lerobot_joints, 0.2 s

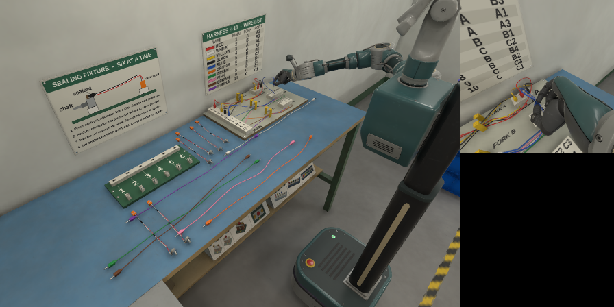R joints 82 50 -100 90 26 -47 139, 721 -224 903, 56 43 -71, 62 -78 2, 0, tips 17 37 106, 18 57 108, 6 45 62, -10 43 56, -22 42 51. Torso joints 654. Base. Camera -135 905 1608, 55 -52 -65, -69 -72 -1
{"j1.pos": 82.2, "j2.pos": 50.4, "j3.pos": -100.0, "j4.pos": 89.6, "j5.pos": 25.7, "j6.pos": -47.5, "j7.pos": 139.0, "grip.pos": 0, "thumb_x.pos": 17.3, "thumb_y.pos": 37.1, "thumb_z.pos": 105.7, "index_x.pos": 18.4, "index_y.pos": 56.9, "index_z.pos": 108.4, "middle_x.pos": 6.2, "middle_y.pos": 45.4, "middle_z.pos": 62.3, "ring_x.pos": -10.3, "ring_y.pos": 43.5, "ring_z.pos": 55.6, "little_x.pos": -21.9, "little_y.pos": 41.5, "little_z.pos": 50.7, "t1.pos": 654.3, "forward.pos": 0.0, "left.pos": 0.0, "turn_left.pos": 0.0}

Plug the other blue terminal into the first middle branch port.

{"j1.pos": 77.9, "j2.pos": 48.3, "j3.pos": -98.9, "j4.pos": 88.4, "j5.pos": 20.5, "j6.pos": -47.6, "j7.pos": 143.0, "grip.pos": 1, "thumb_x.pos": 18.8, "thumb_y.pos": 48.1, "thumb_z.pos": 99.2, "index_x.pos": 21.0, "index_y.pos": 44.9, "index_z.pos": 100.4, "middle_x.pos": 6.2, "middle_y.pos": 45.4, "middle_z.pos": 61.3, "ring_x.pos": -10.4, "ring_y.pos": 43.6, "ring_z.pos": 55.2, "little_x.pos": -21.9, "little_y.pos": 42.2, "little_z.pos": 50.0, "t1.pos": 654.4, "forward.pos": 0.0, "left.pos": -0.1, "turn_left.pos": 0.0}
